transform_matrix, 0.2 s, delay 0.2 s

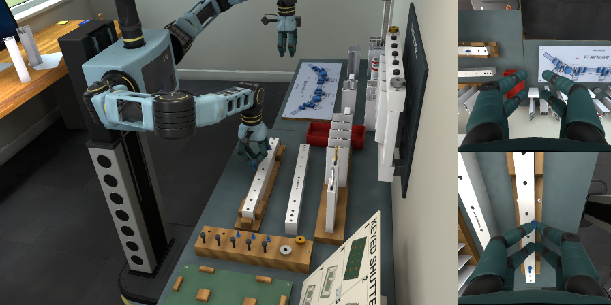R 419 -60 105, -1 -1 -100, -100 -1 1, 1, tips 19 -9 131, 19 8 132, -19 6 130, -19 -5 130. L 448 366 290, 0 0 -100, -1 100 0, 22, tips 19 19 131, 19 -19 131, -19 -19 131, -19 19 131. Base. Camera 724 -1054 834, -30 77 -56, 95 30 -10
right matrix: 0.009 -1.000 -0.005 0.419 -1.000 -0.009 -0.010 -0.060 0.010 0.005 -1.000 0.105; gripper: 0.001; thumb: 0.019 -0.009 0.131; index: 0.019 0.008 0.132; middle: -0.019 0.006 0.130; ring: -0.019 -0.005 0.130
left matrix: -1.000 -0.008 0.001 0.448 -0.008 1.000 0.001 0.366 -0.001 0.001 -1.000 0.290; gripper: 0.022; thumb: 0.019 0.019 0.131; index: 0.019 -0.019 0.131; middle: -0.019 -0.019 0.131; ring: -0.019 0.019 0.131
base: 0.000 0.000 0.000

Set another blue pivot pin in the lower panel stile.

right matrix: 0.009 -1.000 0.000 0.432 -1.000 -0.009 0.001 0.040 -0.001 0.000 -1.000 0.101; gripper: 0.000; thumb: 0.019 0.001 0.126; index: 0.019 -0.008 0.124; middle: -0.019 -0.006 0.124; ring: -0.019 0.007 0.124
left matrix: -1.000 -0.008 0.001 0.448 -0.008 1.000 0.000 0.366 -0.001 0.000 -1.000 0.290
